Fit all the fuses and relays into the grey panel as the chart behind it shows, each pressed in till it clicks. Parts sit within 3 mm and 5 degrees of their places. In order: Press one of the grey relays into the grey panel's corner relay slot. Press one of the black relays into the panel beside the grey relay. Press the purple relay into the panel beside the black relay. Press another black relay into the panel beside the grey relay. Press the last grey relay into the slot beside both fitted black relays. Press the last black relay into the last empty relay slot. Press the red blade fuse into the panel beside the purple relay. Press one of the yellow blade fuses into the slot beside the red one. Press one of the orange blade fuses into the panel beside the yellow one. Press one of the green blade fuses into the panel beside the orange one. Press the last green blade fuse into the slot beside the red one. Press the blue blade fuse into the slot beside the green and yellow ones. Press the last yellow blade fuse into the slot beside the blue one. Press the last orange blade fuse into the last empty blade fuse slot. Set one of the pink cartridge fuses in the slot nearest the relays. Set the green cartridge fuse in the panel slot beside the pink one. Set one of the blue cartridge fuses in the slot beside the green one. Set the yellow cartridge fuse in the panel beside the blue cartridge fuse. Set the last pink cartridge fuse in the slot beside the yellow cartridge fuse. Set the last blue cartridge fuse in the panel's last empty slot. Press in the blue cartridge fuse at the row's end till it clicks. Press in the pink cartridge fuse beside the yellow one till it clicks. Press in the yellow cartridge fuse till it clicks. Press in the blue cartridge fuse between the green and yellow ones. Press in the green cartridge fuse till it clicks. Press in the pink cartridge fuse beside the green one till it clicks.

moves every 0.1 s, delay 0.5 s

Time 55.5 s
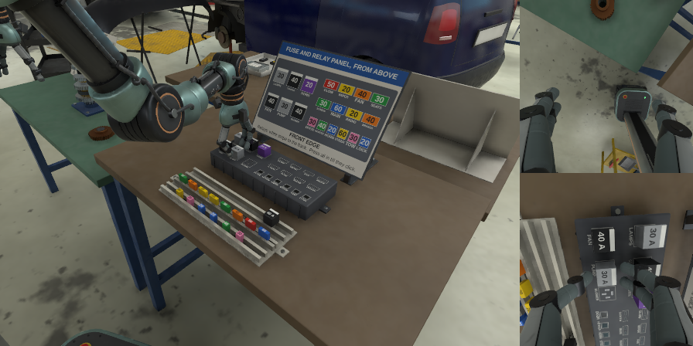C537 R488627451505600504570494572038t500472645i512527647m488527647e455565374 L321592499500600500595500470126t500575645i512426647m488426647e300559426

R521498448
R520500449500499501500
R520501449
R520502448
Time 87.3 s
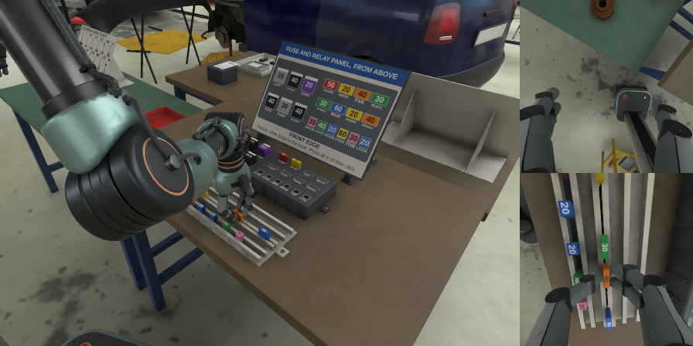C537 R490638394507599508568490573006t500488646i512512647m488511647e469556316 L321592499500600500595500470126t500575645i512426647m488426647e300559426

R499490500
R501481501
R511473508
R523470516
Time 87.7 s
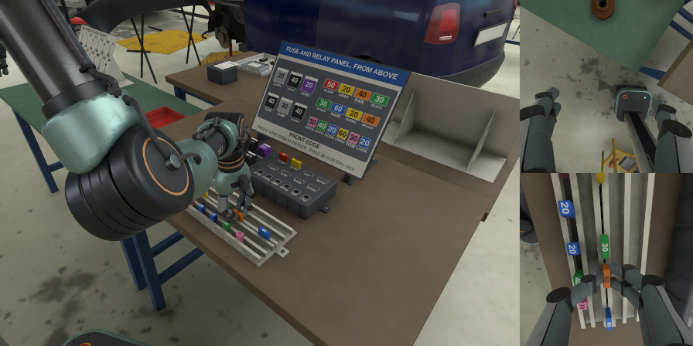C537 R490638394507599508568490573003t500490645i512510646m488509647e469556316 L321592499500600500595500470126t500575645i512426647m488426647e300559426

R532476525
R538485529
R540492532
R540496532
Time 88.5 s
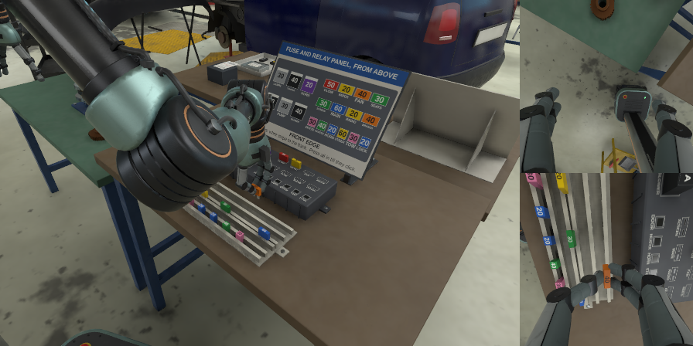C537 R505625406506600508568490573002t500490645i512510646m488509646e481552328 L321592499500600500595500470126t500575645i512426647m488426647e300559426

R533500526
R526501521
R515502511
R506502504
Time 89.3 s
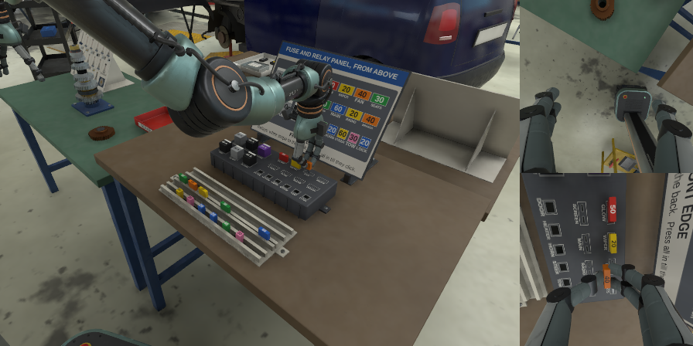C537 R536625430506600508568491573002t500490645i512510646m488509646e484551365 L321592499500600500595500470126t500575645i512426647m488426647e300559426

hold
hold
R499501499500497500500
R499503499500496500500
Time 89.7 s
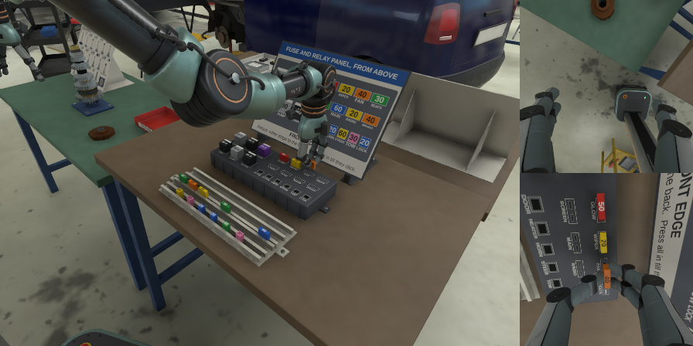C537 R537626430507600507569490572002t500490645i512510646m488509646e483551366 L321592499500600500595500470126t500575645i512426647m488426647e300559426

R499504499500497500500
R499504499
R499504499
R499504499
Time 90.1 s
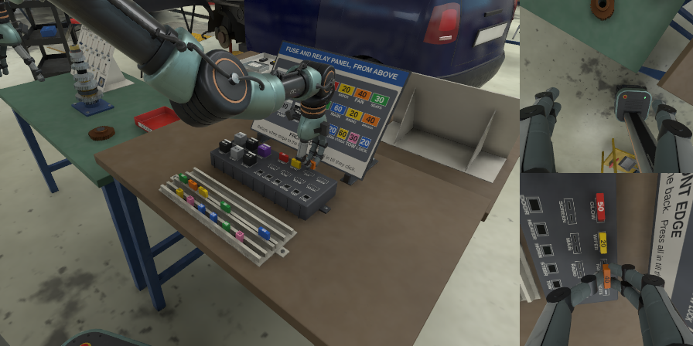C537 R537626431507600507568490572002t500490645i512510646m488509646e483551366 L321592499500600500595500470126t500575645i512426647m488426647e300559426

hold
hold
hold
R499505499
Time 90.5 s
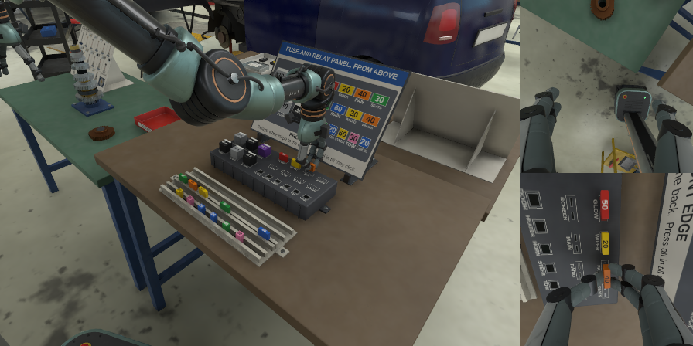C537 R537628431506600507566490575002t500490645i512510646m488509646e483551367 L321592499500600500595500470126t500575645i512426647m488426647e300559426

R499509498
R499510498t500529482i500475486
R499511497500500500500
R499511497
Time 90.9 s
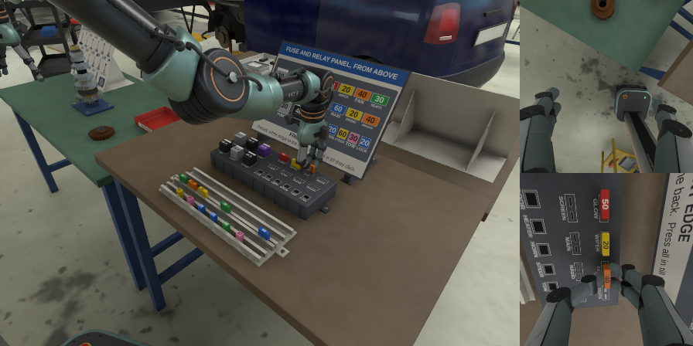C537 R537629431507599508566490575002t500490645i512510646m488509646e483551368 L321592499500600500595500470126t500575645i512426647m488426647e300559426

hold
R499503499
R499500499
R499498499
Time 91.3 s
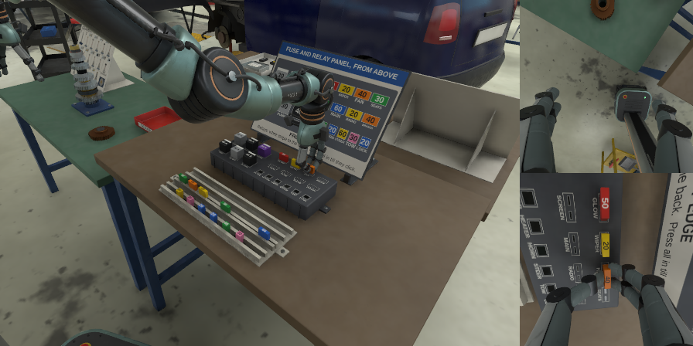C537 R537630431507599508566489575002t500491644i512510646m488509646e482550369 L321592499500600500595500470126t500575645i512426647m488426647e300559426

R499497499
R499496499
hold
hold
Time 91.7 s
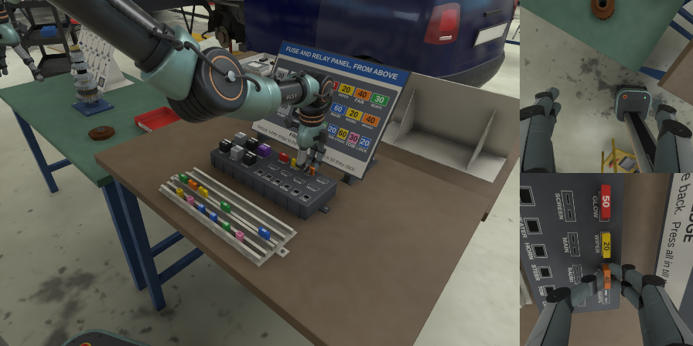C537 R537631431507599508566490575002t500491644i512510646m488509646e482551369 L321592499500600500595500470126t500575645i512426647m488426647e300559426

Rt500515492i500487494m500486494
R499497499t500501500i500499500m500499500
Rt500499500i500501500m500501500
Rt500498500i500503500m500503500
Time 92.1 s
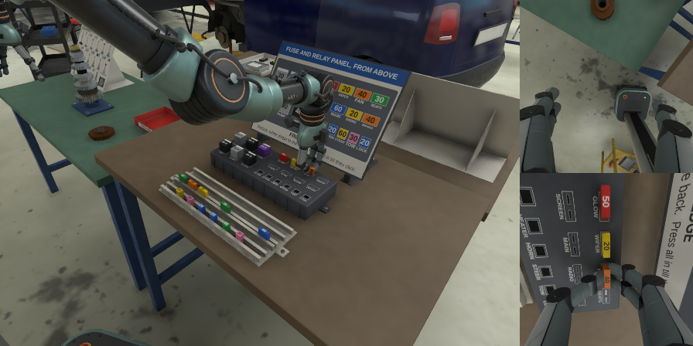C537 R537631431506600508566490575002t500490645i512510646m488509646e482551368 L321592499500600500595500470126t500575645i512426647m488426647e300559426

Rt500497499i500503499m500504499
Rt500495499i500505499m500506499
Rt500495500i500504500m500505500
Ri500503501
hold
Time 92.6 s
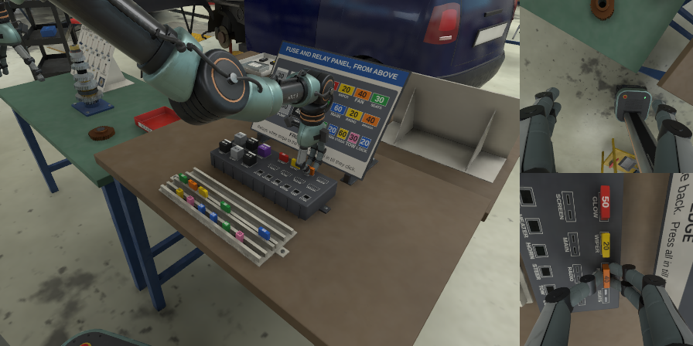C537 R537630431506599508566490575007t500488645i512512647m488511647e482551368 L321592499500600500595500470126t500575645i512426647m488426647e300559426

hold
R498493498
R496484497
R488477492
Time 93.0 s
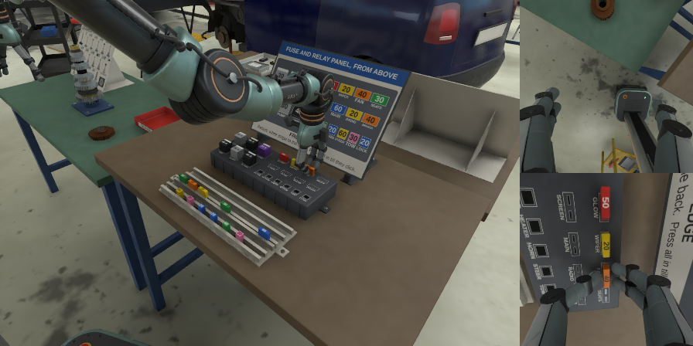C537 R537630431507599508566490575017t500482645i512517646m488517646e482551368 L321592499500600500595500470126t500575645i512426647m488426647e300559426

R476476486
R467478481
R459483476500501500500
R453489473
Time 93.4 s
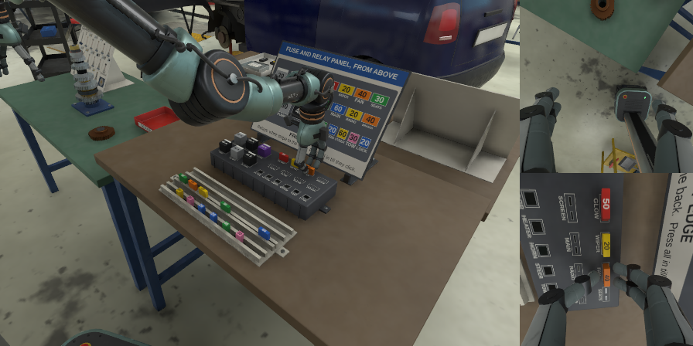C537 R537627430507599508566490575018t500482645i512517647m488517647e483551366 L321592499500600500595500470126t500575645i512426647m488426647e300559426

R451494473500501501500
R451498473500502501500
R451502473
R451505473500501501500
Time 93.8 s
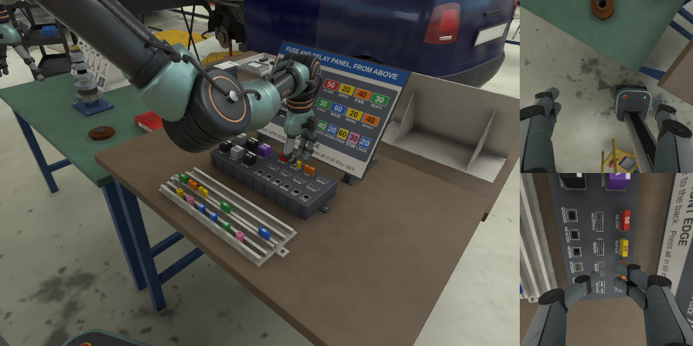C537 R524619423508599508566489574018t500482645i512517647m488517647e483554348 L321592499500600500595500470126t500575645i512426647m488426647e300559426

R452511473500501501500
R456517475
R466524481499501501500
R477526488
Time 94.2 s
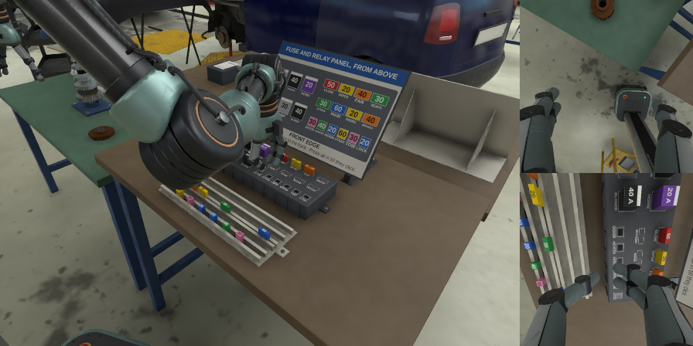C537 R506617414508599508567489573018t500482645i512517647m488517647e481554334 L321592499500600500595500470126t500575645i512426647m488426647e300559426

R487522493
R495514497
R499506499
hold
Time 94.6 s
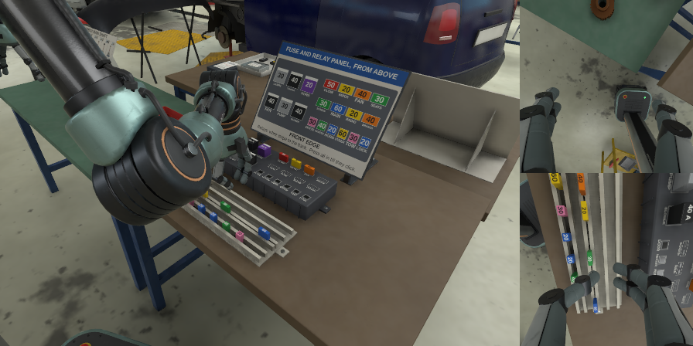C537 R485624403507599507568490572018t500482645i512517647m488517647e469558320 L321592499500600500595500470126t500575645i512426647m488426647e300559426

hold
R500499499
R500500499
R501504499
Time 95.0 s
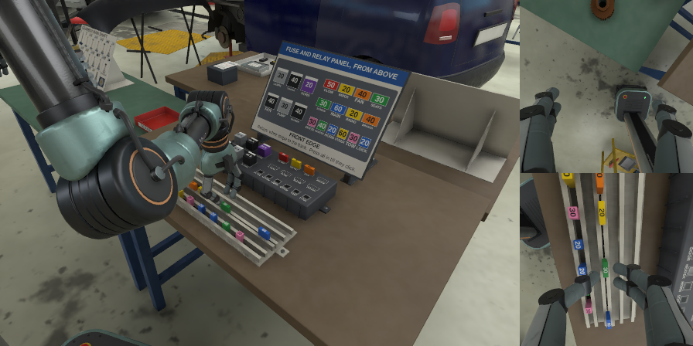C537 R482631401507600507569491572018t500482645i512517647m488517647e463561320 L321592499500600500595500470126t500575645i512426647m488426647e300559426

R501509499
R500513499501500500500
R500513499
R500510499
R500505499
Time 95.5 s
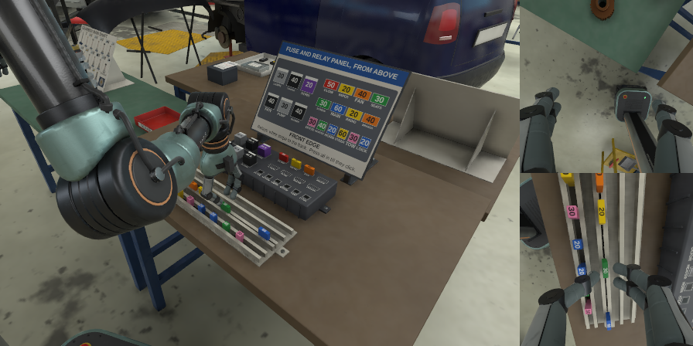C537 R482632401507600507568491572018t500482645i512517647m488517647e463561320 L321592499500600500595500470126t500575645i512426647m488426647e300559426

R499502499
hold
hold
Ri500499500m500499500
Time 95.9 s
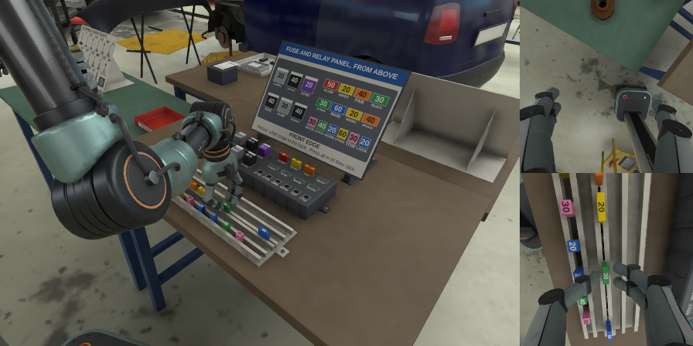C537 R482637401507600507569490572018t500482645i512517647m488517647e460563321 L321592499500600500595500470126t500575645i512426647m488426647e300559426

Rt500504500i500495500m500495500
hold
Rt500504500i500495500m500495500
Rt500504501i500495500m500495500
Rt500504501i500495500m500495500
Rt500505500i500495500m500495500
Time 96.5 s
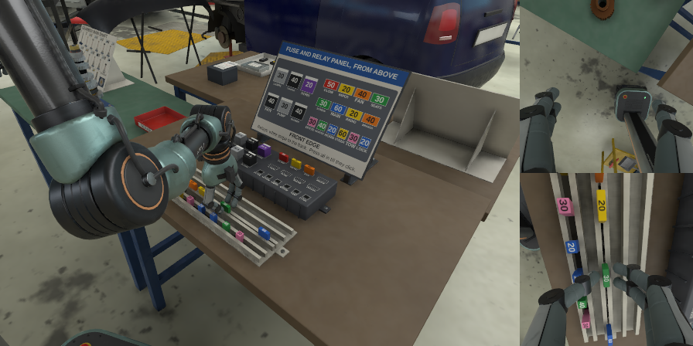C537 R482638401507599507569490572018t500482645i512517647m488517647e460563321 L321592499500600500595500470126t500575645i512426647m488426647e300559426

Rt500507497i500494498m500494498
Rt500519489i500485492m500485492
Rt500529481i500477487m500477487
Rt500530480i500476486m500476486
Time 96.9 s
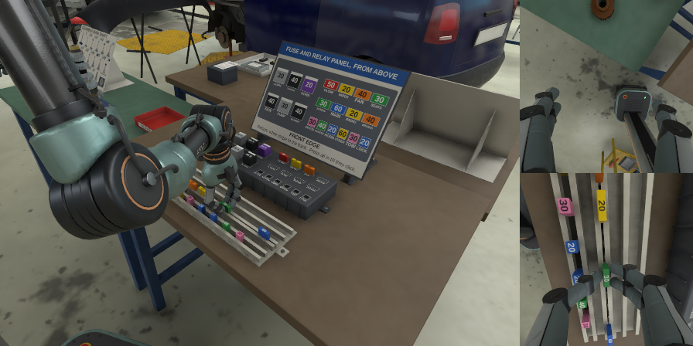C537 R482638401507599508569490572007t500487646i512511647m488511647e460563321 L321592499500600500595500470126t500575645i512426647m488426647e300559426

R500494500t500530481i500475487m500475487
R500486499m500475486
R507478501
R519470505
R532472511
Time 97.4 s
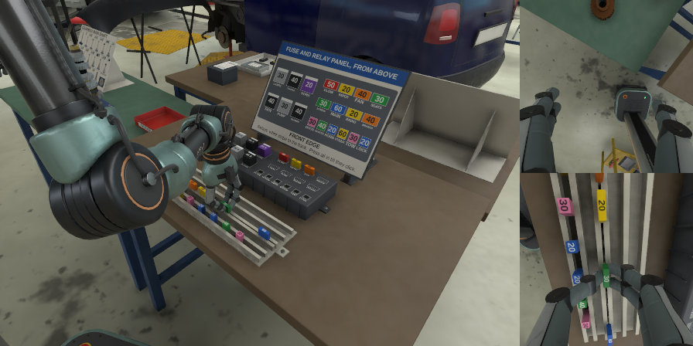C537 R482638401507600507569490572002t500490645i512509646m488509646e460563321 L321592499500600500595500470126t500575645i512426647m488426647e300559426

R541481514
R546489516
R548494516
R547497516
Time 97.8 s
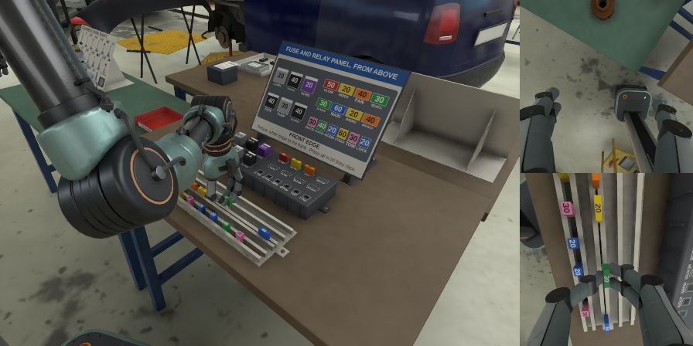C537 R486630403507599508568490572002t500490644i512509646m488509646e467559321 L321592499500600500595500470126t500575645i512426647m488426647e300559426

R547497516
R547498516
R547499515
R546499515
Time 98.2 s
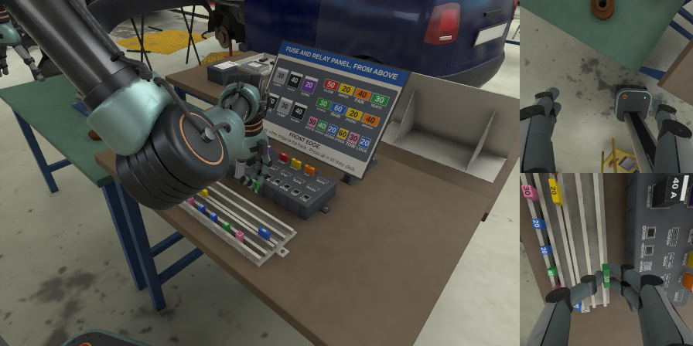C537 R505624409506600507569490572002t500490644i512509646m488509646e479554329 L321592499500600500595500470126t500575645i512426647m488426647e300559426

R546499516
R540500514
R531500511
R520501506
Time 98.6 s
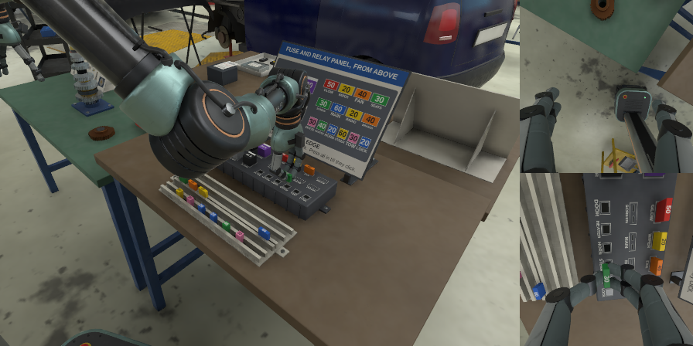C537 R525624416506600507569491572002t500490644i512509646m488509646e484552342 L321592499500600500595500470126t500575645i512426647m488426647e300559426

R508503502
R502502500
hold
R500499499
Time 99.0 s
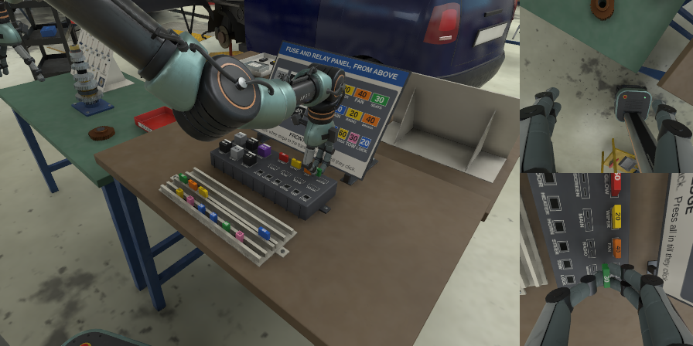C537 R543624422506600508569491572002t500490644i512509646m488509646e487549359 L321592499500600500595500470126t500575645i512426647m488426647e300559426

hold
hold
R499500499500499499500
R499502499500497499500
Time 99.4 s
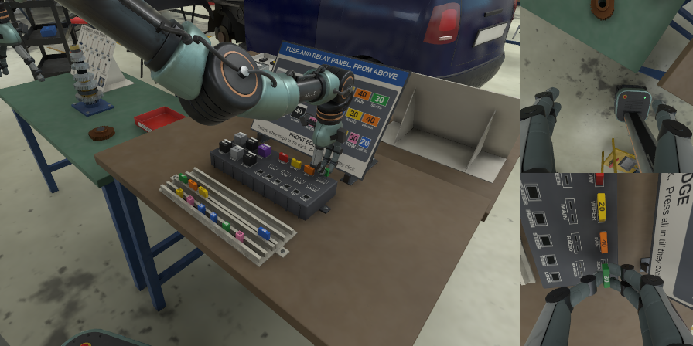C537 R545626423506600508568490572002t500490644i512509646m488509646e487548363 L321592499500600500595500470126t500575645i512426647m488426647e300559426

R499504499
R499504499501499500500
R499504499
R499505499
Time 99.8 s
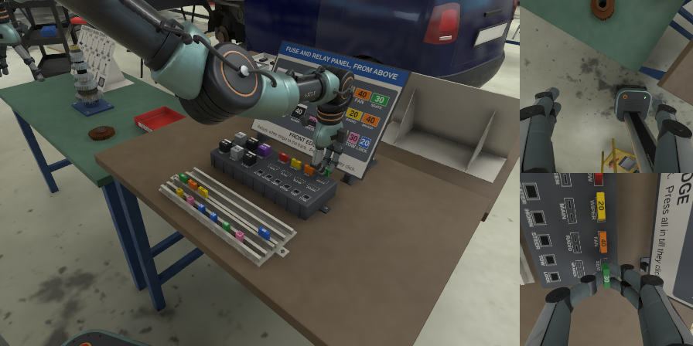C537 R546626423507599508568490572002t500490644i512509646m488509646e487548363 L321592499500600500595500470126t500575645i512426647m488426647e300559426

hold
hold
R499502499
hold
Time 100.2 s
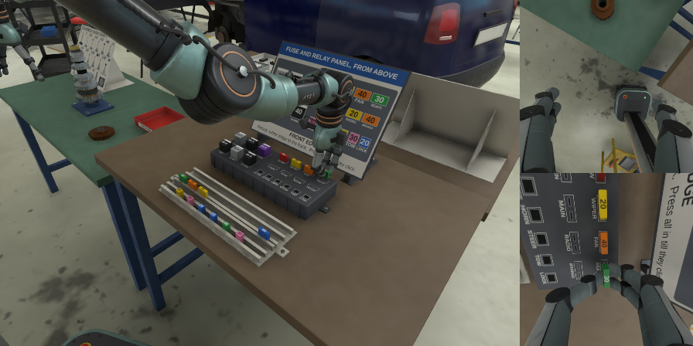C537 R546628423507599508566489574002t500490644i512509646m488509646e487548364 L321592499500600500595500470126t500575645i512426647m488426647e300559426

hold
R499504498
R499508498
R499510498
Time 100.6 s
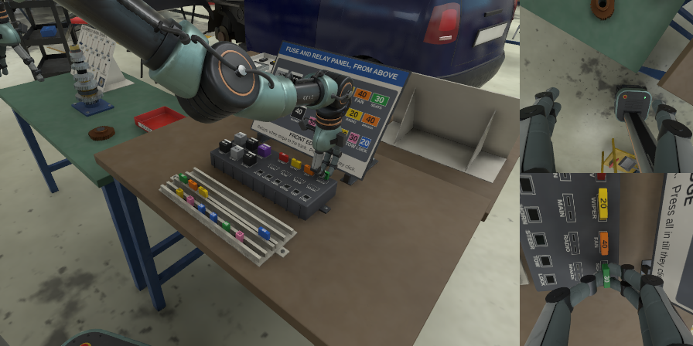C537 R546629423507599508566489574002t500490644i512509646m488509646e487548365 L321592499500600500595500470126t500575645i512426647m488426647e300559426

R499511498t500528483i500474486
R499511498
R499509498
R499505498
R499502498
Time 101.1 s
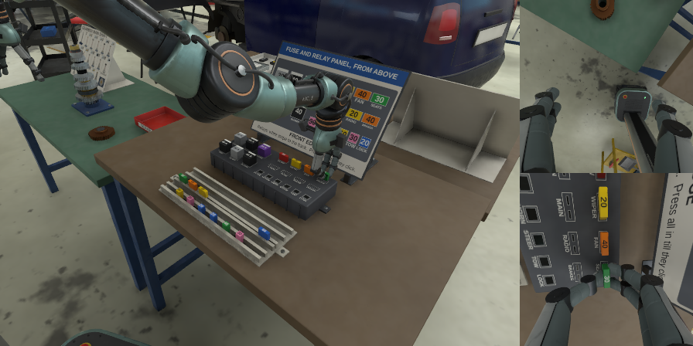C537 R546630423507599509566489574002t500490644i512509646m488509646e486548366 L321592499500600500595500470126t500575645i512426647m488426647e300559426

R499499499
R499498499
R499497499
hold
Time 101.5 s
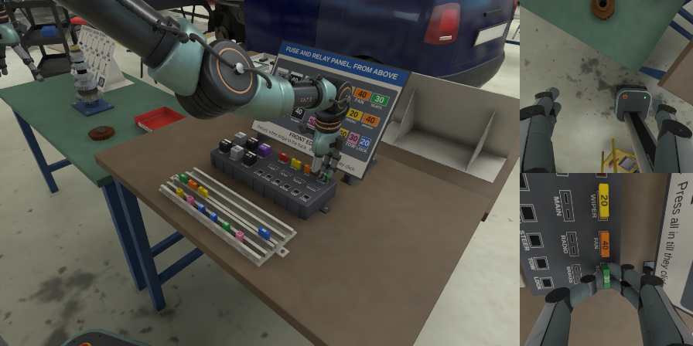C537 R546631423508599509566488574002t500490644i512509646m488509646e486548366 L321592499500600500595500470126t500575645i512426647m488426647e300559426

hold
Rt500521489i500481491m500482491
Rt500506497i500494498m500494498
Rt500499500i500501500m500501500
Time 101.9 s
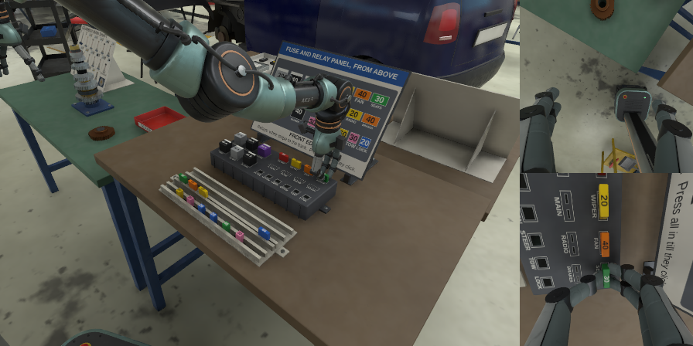C537 R546631423507599508566489574002t500490644i512509646m488509646e486548365 L321592499500600500595500470126t500575645i512426647m488426647e300559426

R499498499t500498500i500502500m500502500
Rt500498500i500503500m500503500
Rt500497500i500505500m500505500
Rt500494500i500506500m500506500
Rt500496500
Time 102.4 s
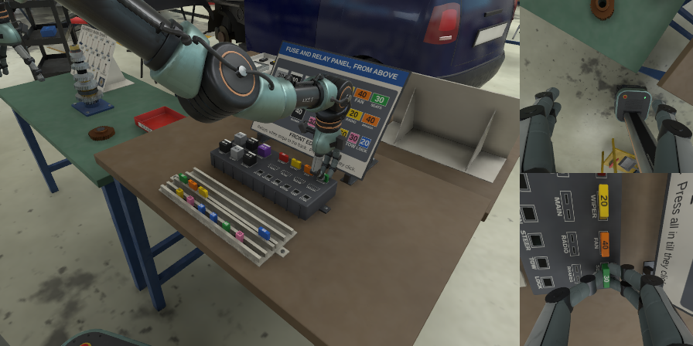C537 R546630423507599508566489574004t500488645i512510647m488509647e486548365 L321592499500600500595500470126t500575645i512426647m488426647e300559426

hold
hold
hold
hold
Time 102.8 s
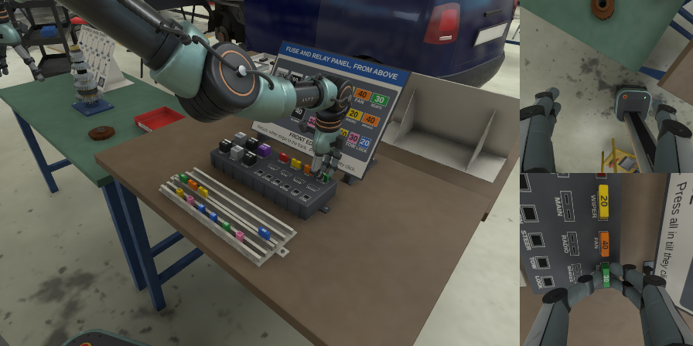C537 R546630423507599508566489574012t500485645i512514647m488513647e486548365 L321592499500600500595500470126t500575645i512426647m488426647e300559426

R498496499
R496488499
R491481499
R476478500
R461478501
R451483502
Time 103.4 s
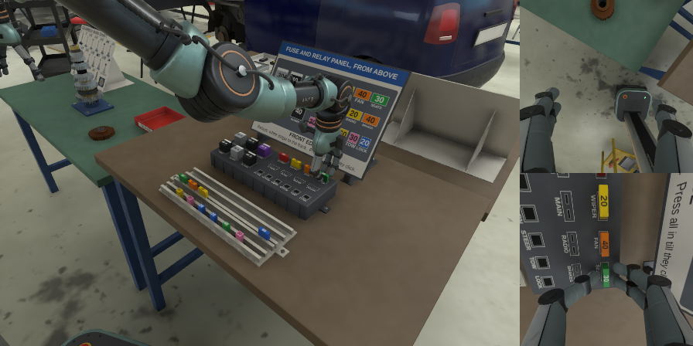C537 R546630423507599508566489574019t500482645i512518647m488517647e486548365 L321592499500600500595500470126t500575645i512426647m488426647e300559426

R447489502
R446495503
R446497504499501501500
R446499504
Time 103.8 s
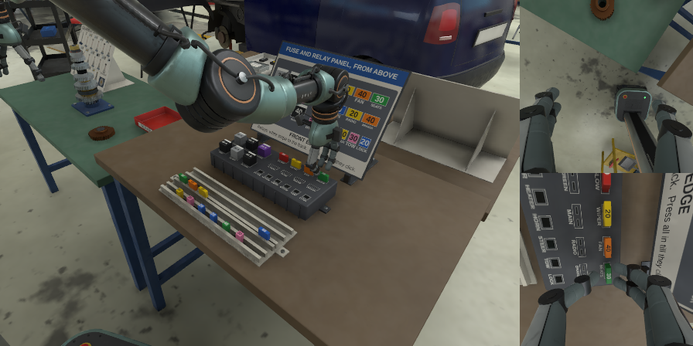C537 R539623423507599508566489574019t500482645i512518647m488517647e486551355 L321592499500600500595500470126t500575645i512426647m488426647e300559426

R446500503
R446500503
R445499503500501501500
R447499503
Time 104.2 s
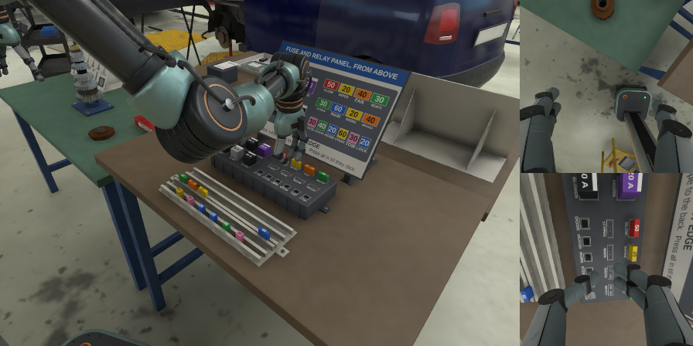C537 R520619425508599509566489574019t500482645i512518647m488517647e481555348 L321592499500600500595500470126t500575645i512426647m488426647e300559426

R448499503
R446501503
R446504503500501500500
R448509503
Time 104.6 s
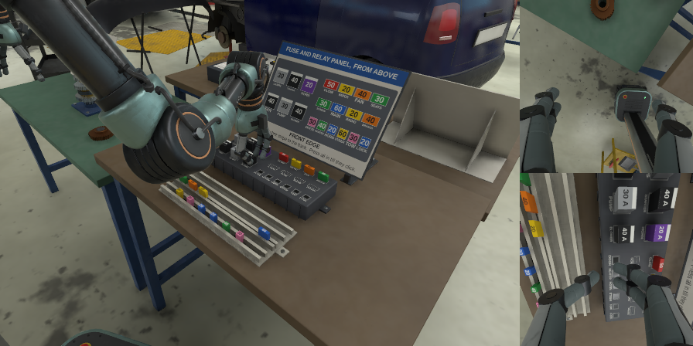C537 R494619427507599508567490573019t500482645i512518647m488517647e465566346 L321592499500600500595500470126t500575645i512426647m488426647e300559426

R451514502
R462520502
R473523501
R487519500
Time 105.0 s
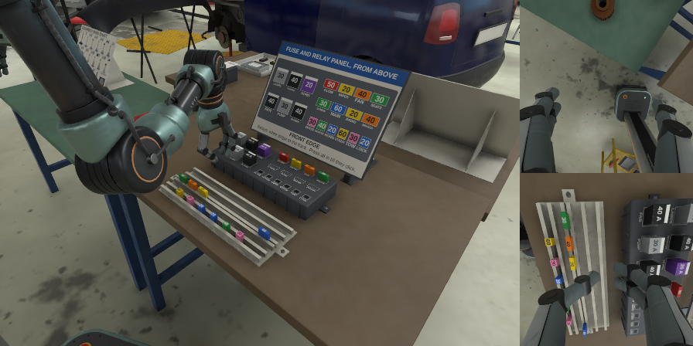C537 R475619429507599508568490573019t500482645i512518647m488517647e450571348 L321592499500600500595500470126t500575645i512426647m488426647e300559426

R495513499
R500506499
hold
hold
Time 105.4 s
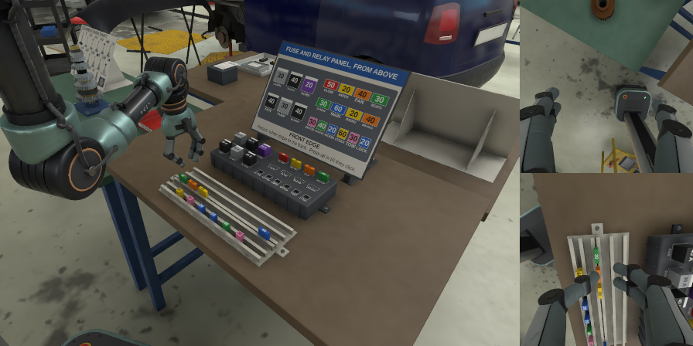C537 R453626431507599507568490572019t500482645i512518647m488517647e424573351 L321592499500600500595500470126t500575645i512426647m488426647e300559426

hold
R500504498
R500509498
R500513498
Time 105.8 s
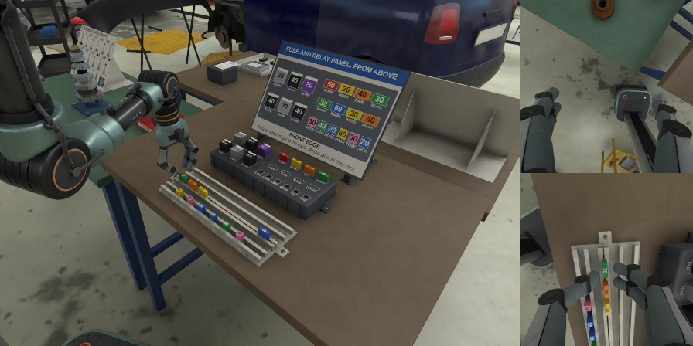C537 R451631431507599507568490572019t500482645i512518647m488517647e422573351 L321592499500600500595500470126t500575645i512426647m488426647e300559426

R500513499
R500510499
R501506500500500500500
hold
R500500499
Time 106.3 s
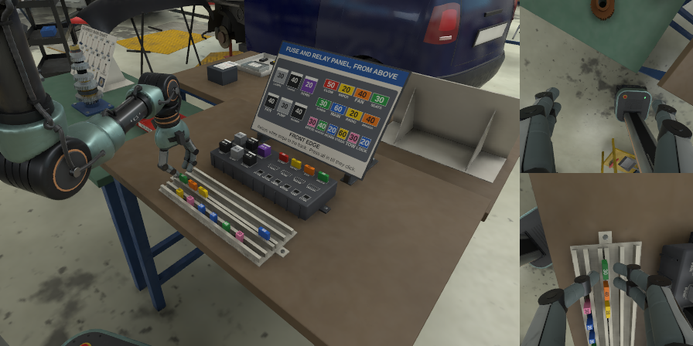C537 R451634431507599507568490572019t500482645i512518647m488517647e423573350 L321592499500600500595500470126t500575645i512426647m488426647e300559426

hold
hold
Rt500503500i500495500m500496500
Rt500504501i500494500m500495500
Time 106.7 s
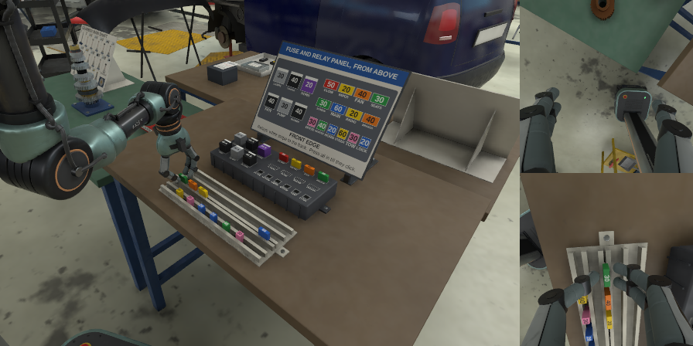C537 R451638431507600507568490572019t500482645i512518647m488517647e423573351 L321592499500600500595500470126t500575645i512426647m488426647e300559426

Rm500495500
Rt500505500i500494500m500495500
Rt500506500i500494500m500495500
Rt500506500i500494500m500495500
Rt500506497i500495497m500495498
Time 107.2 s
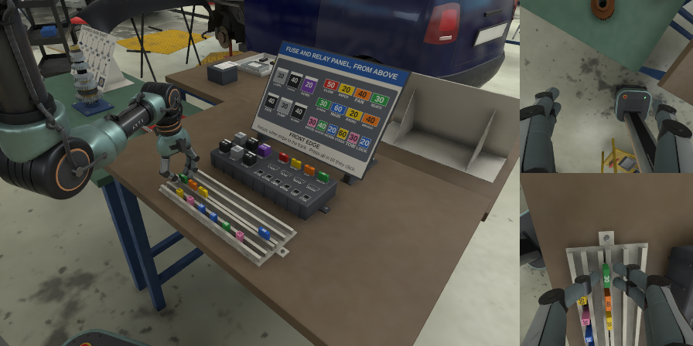C537 R451638431507600507568490572014t500484645i512514647m488515647e423573351 L321592499500600500595500470126t500575645i512426647m488426647e300559426

Rt500518490i500486492m500486493
Rt500528482i500477487m500478488
Rt500531479i500475486m500476486
R500498499t500530481m500476487
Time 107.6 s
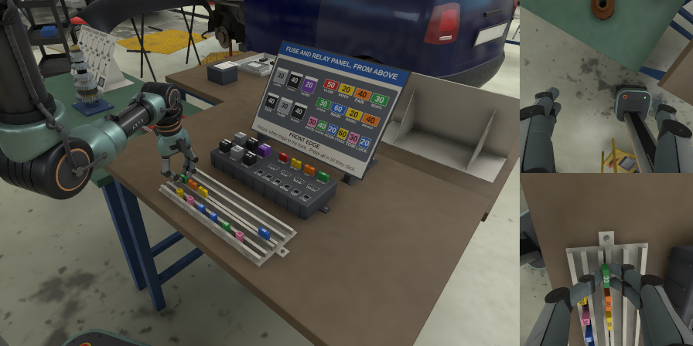C537 R451638431507600507568490572006t500487646i512510648m488511647e423573351 L321592499500600500595500470126t500575645i512426647m488426647e300559426

R500491499
R501481499
R508469499
R517462500
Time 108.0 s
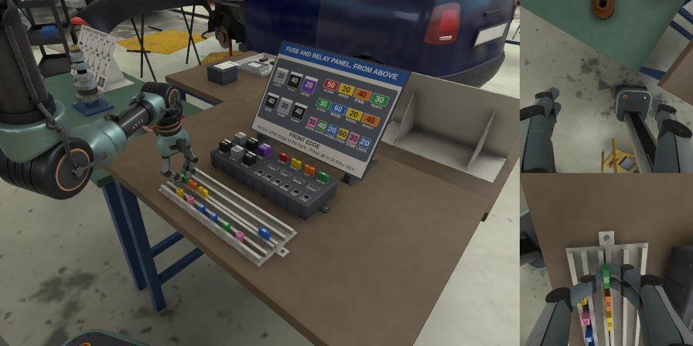C537 R451638431507600507568490572003t500489645i512509646m488509646e423573351 L321592499500600500595500470126t500575645i512426647m488426647e300559426

R531465503
R542474505
R549483506
R552490506
